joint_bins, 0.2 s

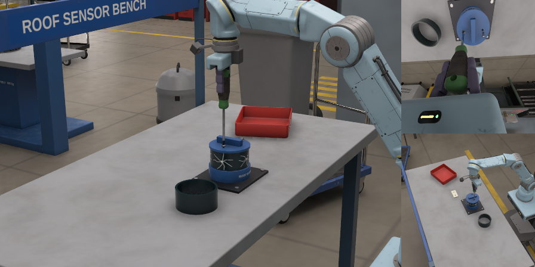R joints -12 28 -18 61 -29 113 131, 603 16 262, 0 0 -100, 15 -99 0, 31. Torso joints 431. Camera -229 1456 681, 51 -80 -31, -85 -53 -1

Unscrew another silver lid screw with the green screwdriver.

133 128 137 126 125 128 91 1 128
